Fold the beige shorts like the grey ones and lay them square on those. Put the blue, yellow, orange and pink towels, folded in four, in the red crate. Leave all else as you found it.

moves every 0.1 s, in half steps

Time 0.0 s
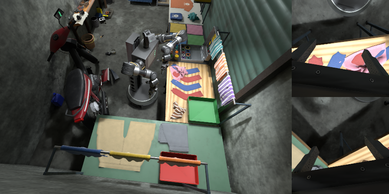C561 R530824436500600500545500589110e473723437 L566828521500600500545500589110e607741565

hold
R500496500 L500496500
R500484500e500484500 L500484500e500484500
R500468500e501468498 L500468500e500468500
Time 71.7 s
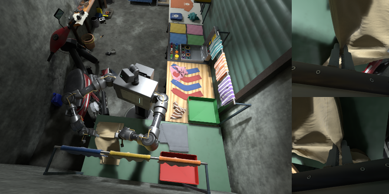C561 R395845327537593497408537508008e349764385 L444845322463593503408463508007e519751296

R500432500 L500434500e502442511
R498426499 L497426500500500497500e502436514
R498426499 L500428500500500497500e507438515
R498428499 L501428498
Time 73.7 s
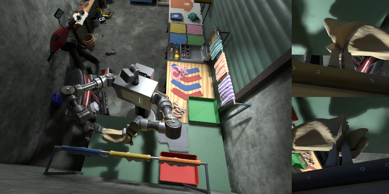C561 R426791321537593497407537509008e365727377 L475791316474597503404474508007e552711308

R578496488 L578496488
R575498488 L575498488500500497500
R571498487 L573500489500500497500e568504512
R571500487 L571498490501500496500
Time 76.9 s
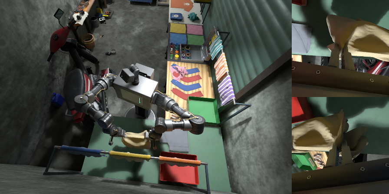C561 R467791314537593497408537508008e395727358 L517791309479598502403479508007e593718318

hold
hold
hold
hold
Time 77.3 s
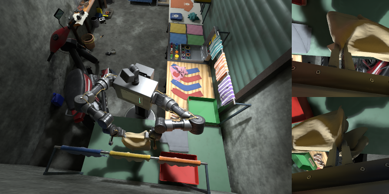C561 R467791314537593497408537508008e395727358 L517791309479598502403479508007e593718318

hold
hold
hold
hold
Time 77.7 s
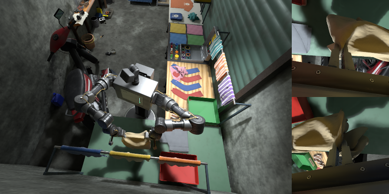C561 R467791314537593497408537508008e395727358 L517791309479598502403479508007e593718318

hold
hold
hold
hold
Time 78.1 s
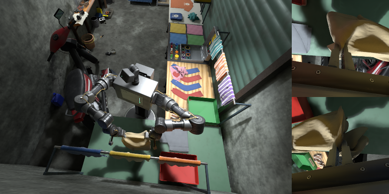C561 R467791314537593497408537508008e395727358 L517791309479598502403479508007e593718318

hold
hold
hold
hold
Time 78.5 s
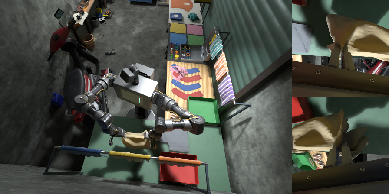C561 R467791314537593497408537508008e395727358 L517791309479598502403479508007e593718318

hold
hold
hold
hold
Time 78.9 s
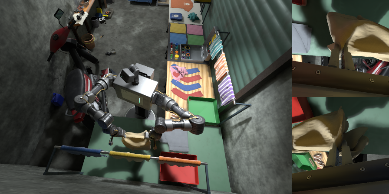C561 R467791314537593497408537508008e395727358 L517791309479598502403479508007e593718318

hold
hold
hold
hold
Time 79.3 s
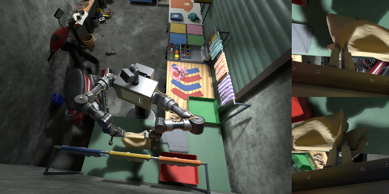C561 R467791314537593497408537508008e395727358 L517791309479598502403479508007e593718318

hold
L499498502
R497500500 B500500501
R496500502 L497498500 B500500503
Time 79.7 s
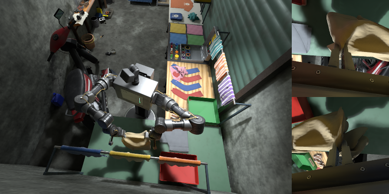C561 R467791314537593497408537508008e395727358 L517791309479598502402479508007e593718318

B500500505
R496498502500502500500 L496500499500502500500 B500500506
R494498501 L496500499 B500500506
R490498503500502500500 L491498499500502500500 B500500507
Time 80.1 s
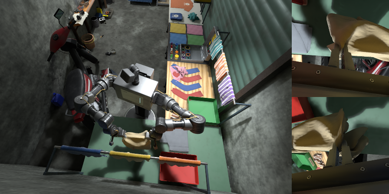C561 R468791313537593497408537508008e395727357 L518791309479598502402479507007e593718319

R489498505500502500500e490492507 L488498499500502500500 B500500508
R488498503500504500500 L488498499 B500500510
R486498505499504502500 L487500498500504500500 B500500511
R486500505499504502500 L487500498 B500500511
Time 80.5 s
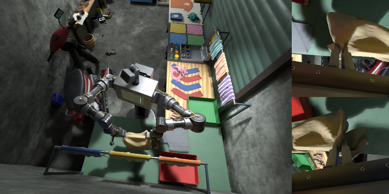C561 R469791314537593497407537507008e394726355 L518791310479598502402479507007e594717320

R482498504500504500500 L482500497500504500500 B500500512
R479500505500504500500 L480498497500506500500 B500500513
R478500506500506500500 L478498496498506499500 B500500515
R478498506500506500500 L477498498498506499500 B500500515
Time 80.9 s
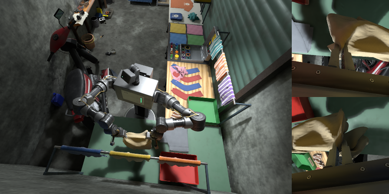C561 R470791313537593497407537507008e393726353 L519791310480598502402480506007e594716322

R476498505500506500500 L475498497500506500500 B500500516
R474498506500506500500 L474498496500506500500 B500500517
R474500506500506500500 L473498493500506500500 B500500518
R473500507500506500500 L472500494500506500500 B500500519
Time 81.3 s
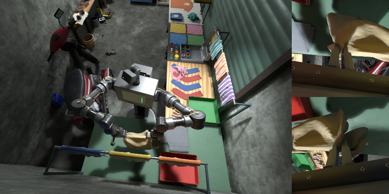C561 R470791313537593497407537506008e392727350 L520791310480598502402480506007e594715325

R470498508500508500500 L469500495499508502500 B500500519
R469498509502508501500 L468498496499508502500 B500500520
R467498508502508501500 L466498495500508500500 B500500521
R467498508500508500500 L466498492500508500500e464488489 B500500522
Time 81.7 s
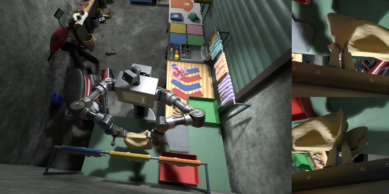C561 R471791313537593498407537506008e391727346 L520791310479598501402479505007e594714328

R465498507500508500500 L464500491500508500500 B500500522
R464500509500508500500 L463498493500508500500 B500500522
R461500509500510500500 L462498495500510500500 B500500523
R461500509500510500500 L460498493500510500500 B500500524
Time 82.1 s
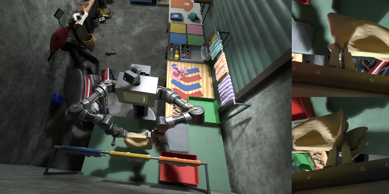C561 R471791313537593498407537505008e390728342 L521791310479598501402479505007e593712332

R461498509500510500500 L460500493500510500500 B500500524
R461498509500510500500 L460500493500510500500 B500500524
R460500511500510500500 L459498492500510500500 B500500524
R459500509500510500500 L459498492500510500500 B500500525
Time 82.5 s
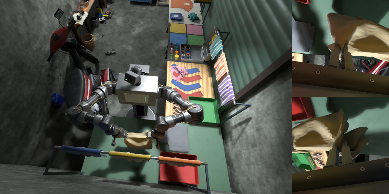C561 R472791313537593498407537505008e388729337 L521791310480598502402480505007e592712335

R459498509502510501500 L459498492499510502500 B500500525
R459498509502510501500 L457498491499510502500 B500500526
R460498511500510500500e461498523 L457498491500510500500e457492488 B500500525
R457500511500510500500 L457500491500510500500e454490489 B500500525
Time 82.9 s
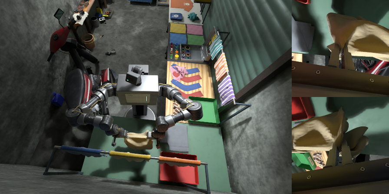C561 R472791313537593498407537505008e387730333 L521791310479598502402479504007e591711339

R456498510500510500500 L456498493498510499500e457494488 B500500525
R456498510500510500500 L456498493498510499500e459498485 B500500525
R459498509500510500500 L457500491500512500500e459500485 B500500525
R459498509500510500500 L457500491500512500500e459498485 B500500525
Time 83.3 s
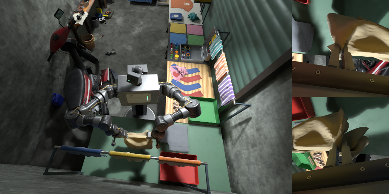C561 R472791313538593498407538505008e386730330 L521791310480598501402480505007e588710343

R459500509502510501500 L459500492500510500500e461498486 B500500525
R457500511500510503500 L456498493500510500500 B500500525
R457500511499510502500 L456498493500510500500 B500500525
R459498509500510500500 L457498491499510502500 B500500524
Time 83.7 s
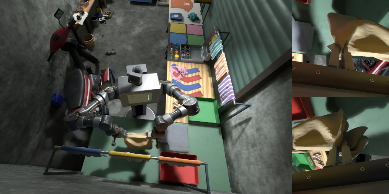C561 R472791313537593498407537504008e386731326 L521791310480598502402480505007e586710347

R459498509500510500500 L459498492499510502500 B500500523
R459498509500510500500 L459500492500510500500 B500500523
R460498511500510500500 L459500492500510500500 B500500523
R461500509502510501500 L460498493500510500500 B500500522
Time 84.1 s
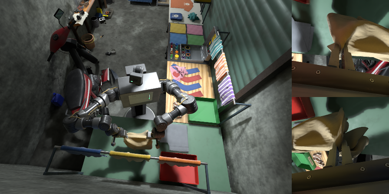C561 R471791313537593498407537505008e385733323 L521791310479598502402479505007e583711350

R461500509500510500500 L461498492500510500500 B500500521
R463498510500510500500 L463498493500508500500 B500500521
R464498509500510500500 L463500493500508500500 B500500520
R467498508500508500500 L463500493500508500500 B500500520
